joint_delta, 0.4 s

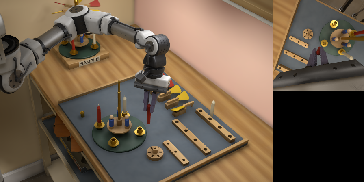R joints -28 97 84 104 -112 -87 64, 644 -241 146, -20 -17 -97, -63 77 -1, 12. Torso joints 661. Base. Camera 69 -1061 973, 43 67 -60, 85 -52 2

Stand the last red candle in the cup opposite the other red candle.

R482482503549503488557488 B500500500
